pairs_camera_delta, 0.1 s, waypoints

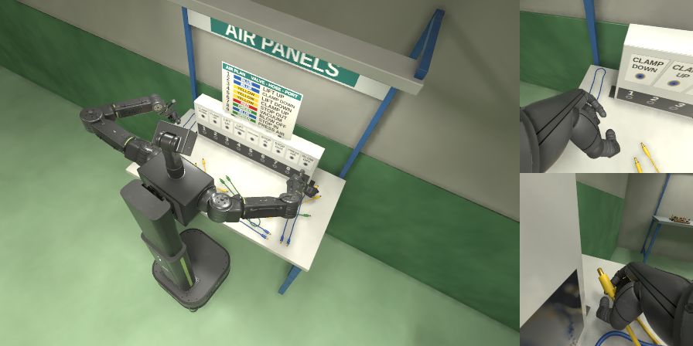R 312 100 1658, 20 9 98, 86 45 -22, 0, tips 14 30 90, 16 48 91, 5 37 57, -8 34 50, -18 34 46. L -452 -286 1577, 47 71 52, 19 50 -85, 14, tips 14 -21 90, 14 -58 92, 5 -37 62, -8 -34 55, -18 -33 50. Base. Camera 2212, 10 -58 -81

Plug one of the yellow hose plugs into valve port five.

R: position x=-7 y=+12 z=-2 rotation rx=+0.0 ry=-0.1 rz=+0.0 grip=+14 thumb thumb_x=+0 thumb_y=-9 thumb_z=+1 index index_x=-1 index_y=+12 index_z=+1 middle middle_x=+0 middle_y=+0 middle_z=+5 ring ring_x=+0 ring_y=-1 ring_z=+4 little little_x=+0 little_y=+0 little_z=+2 | L: position x=+0 y=+0 z=-1 grip=+1 thumb thumb_x=+0 thumb_y=+1 thumb_z=+0 index index_x=+0 index_y=+0 index_z=+0 middle middle_x=+0 middle_y=+0 middle_z=-1 ring ring_x=+0 ring_y=+0 ring_z=+0 little little_x=+1 little_y=+0 little_z=+0 | base forward=+0 left=+1 turn_left=+0.0
